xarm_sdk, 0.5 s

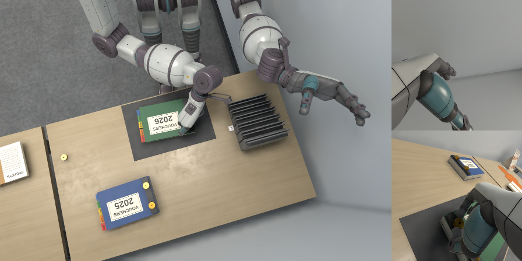R 452 30 46, 3 -3 -100, 66 -75 4, 14, tips 25 34 133, 27 81 135, 9 55 79. L 574 372 523, 81 -17 56, -22 -97 2, 119, tips 21 14 152, 30 -130 154, 6 -130 154. Base. Camera 703 12 1189, -19 3 -98, 13 99 1
right.set_servo_cartesian([451.9, 29.7, 45.9, 177.9, -0.1, 41.7])
right.set_gripper_position(98)
right.move_thumb(24.5, 34.1, 132.8)
right.move_index(26.6, 81.0, 135.3)
right.move_middle(8.9, 55.4, 79.3)
left.set_servo_cartesian([574.3, 371.8, 523.2, 2.3, -56.1, 165.1])
left.set_gripper_position(850)
left.move_thumb(21.4, 13.5, 151.9)
left.move_index(29.9, -129.6, 153.6)
left.move_middle(5.8, -130.1, 154.5)
base.move(0.0, 0.0, 0.0)

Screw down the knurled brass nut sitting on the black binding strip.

right.set_servo_cartesian([452.3, 26.5, 46.0, 177.9, -0.1, 55.0])
right.set_gripper_position(102)
right.move_thumb(24.6, 33.7, 132.9)
right.move_index(25.6, 82.2, 134.8)
right.move_middle(8.9, 54.8, 88.9)
left.set_servo_cartesian([574.2, 371.5, 523.7, 2.2, -56.0, 165.2])
left.move_thumb(21.3, 13.5, 151.9)
base.move(0.0, 0.1, 0.0)
